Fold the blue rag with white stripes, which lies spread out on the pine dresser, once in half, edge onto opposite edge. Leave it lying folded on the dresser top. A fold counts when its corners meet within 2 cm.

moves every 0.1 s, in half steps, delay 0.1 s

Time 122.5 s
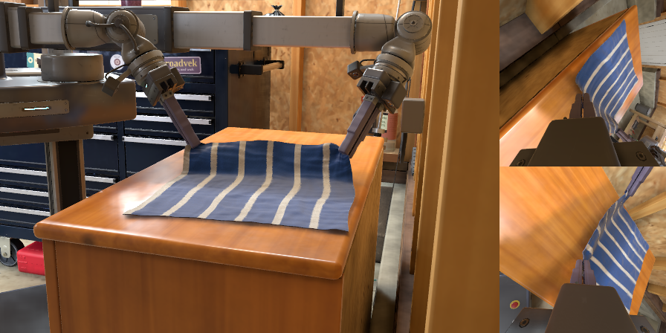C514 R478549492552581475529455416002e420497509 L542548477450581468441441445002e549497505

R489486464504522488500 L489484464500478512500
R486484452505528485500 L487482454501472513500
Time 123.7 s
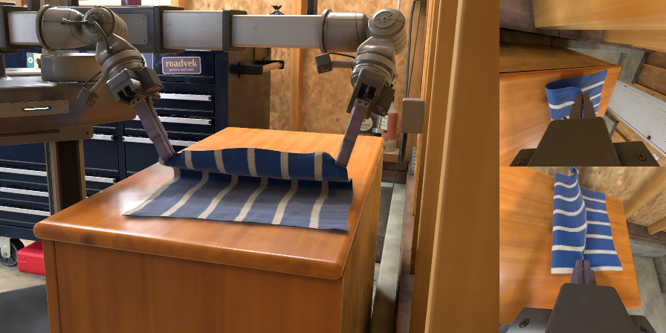C514 R470547460546579459462475411002e417497492 L535547446466578448501445417002e534497490

R483516444520532502500 L487516446517466501500
R485518446520532502500 L488516448517466501500
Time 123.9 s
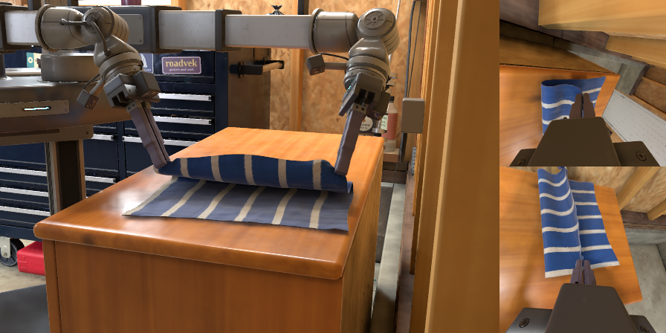C514 R468549454540582459451482415002e419497487 L533548441472581448513449415002e529497485

R485518446521534503500 L487516449518466503500
R486518448521534503500 L488516451518466503500
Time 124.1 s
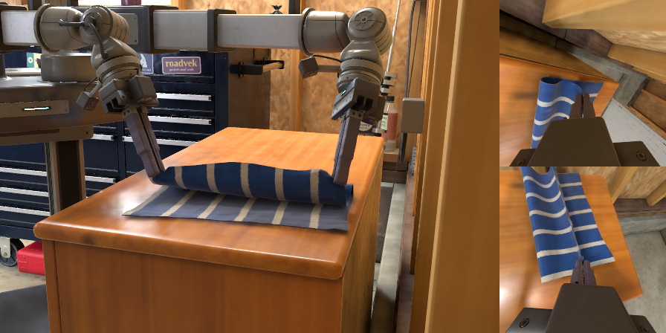C514 R467551448535585461442487420002e421497481 L532550435478584450523455414002e525497479

R485516450519532504500 L488516451517468501500
R486514452519530504500 L490514454517470501500
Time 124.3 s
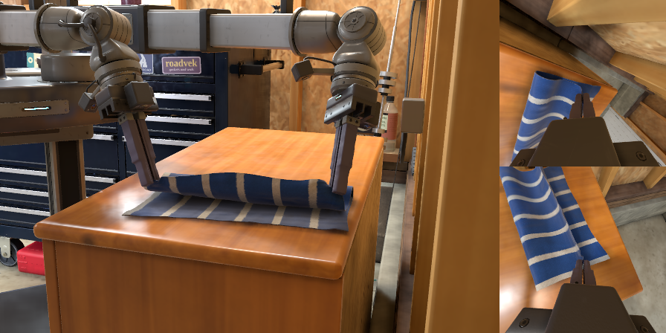C514 R465553442530588464432493427002e424497475 L531552430483587454535462414002e521497473

R488512458518528505500 L489512460514472500500
R489510464515524505500 L492508465513476501500
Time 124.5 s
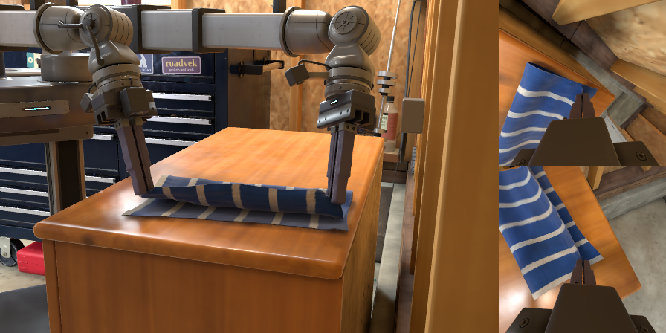C514 R464555437524591467424497435002e426497469 L530554425487590458544467416002e518497466

R491506475511516502500 L494506475510482501500
R492502484507510500530 L498502485507488500530
